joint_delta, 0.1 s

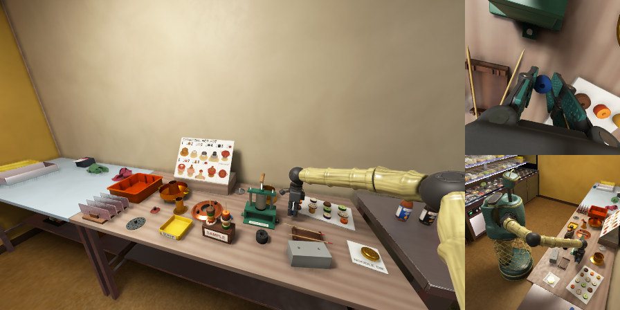R joints 114 47 49 82 -70 -71 -38, 850 -412 856, 0 -1 -100, 90 -43 0, 27. Torso joints 560. Base. Camera 144 -9 1451, 94 -8 -32, -8 -100 0

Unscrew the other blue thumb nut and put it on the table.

R491494483499503526620492 B500500500
